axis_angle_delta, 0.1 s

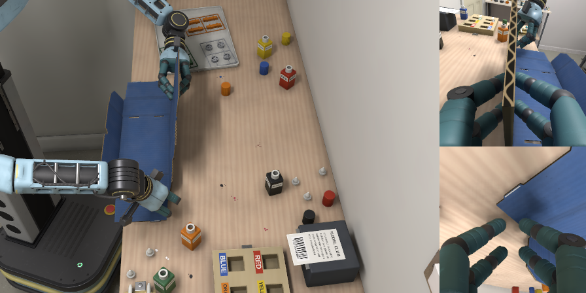R 524 -146 862, 17 42 -89, -94 33 -2, 13, tips 19 -15 131, 19 15 131, -19 15 131, -19 -14 131. L 433 154 925, 32 -91 -27, -92 -36 14, 0, tips 18 6 131, 19 -6 130, -19 -7 131, -19 6 131. Base. Camera 869 -771 1903, -20 61 -77, 95 31 0

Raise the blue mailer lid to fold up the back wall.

right position: 2.8 2.3 -0.7; rotation: 0.93 0.35 -0.10 2.3; gripper: 1.4; thumb: 0.0 0.0 0.0; index: 0.0 0.0 0.0; middle: 0.0 0.0 0.0; ring: 0.0 0.0 0.0
left position: 0.0 0.0 0.0; rotation: 0.87 -0.49 0.05 0.1; thumb: 0.0 -1.9 -1.0; index: 0.0 3.2 -2.5; middle: 0.0 3.2 -2.2; ring: 0.0 -3.4 -2.7
base: 0.0 0.0 0.0
